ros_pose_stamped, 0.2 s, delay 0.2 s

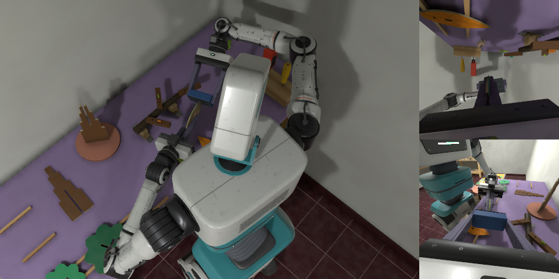R 426 -163 197, -47 73 -49, 88 44 -18, 89. L 385 -102 163, 43 -90 -11, 88 44 -18, 3. Base. Camera -269 353 1422, 38 -31 -87, -60 -80 2
right_pose: {position: {x: 0.4265, y: -0.1634, z: 0.1973}, orientation: {x: -0.494, y: -0.709, z: -0.194, w: 0.464}}
right_gripper: {position: 0.0888}
left_pose: {position: {x: 0.3854, y: -0.1024, z: 0.1633}, orientation: {x: 0.340, y: 0.664, z: -0.403, w: 0.530}}
left_gripper: {position: 0.0028}
base: {forward: 0.0000, left: 0.0000, turn_left: 0.000}

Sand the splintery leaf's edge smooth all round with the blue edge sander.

right_pose: {position: {x: 0.4224, y: -0.1671, z: 0.1703}, orientation: {x: -0.490, y: -0.707, z: -0.197, w: 0.470}}
right_gripper: {position: 0.0789}
left_pose: {position: {x: 0.3858, y: -0.1058, z: 0.1600}, orientation: {x: 0.343, y: 0.669, z: -0.401, w: 0.524}}
left_gripper: {position: 0.0004}
